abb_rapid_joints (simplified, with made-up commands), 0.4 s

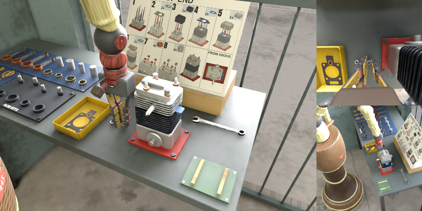R joints -29 36 48 83 1 13 -17, 468 246 32, 0 1 -100, 71 -71 0, 12. Torso joints 408. Camera 403 -329 542, 24 75 -62, 95 -31 -1
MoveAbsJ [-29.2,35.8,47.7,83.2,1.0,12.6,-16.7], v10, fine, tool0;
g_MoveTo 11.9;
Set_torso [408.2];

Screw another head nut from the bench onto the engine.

MoveAbsJ [-29.2,26.2,45.7,89.6,0.7,17.9,-16.9], v200, fine, tool0;
g_MoveTo 7.5;
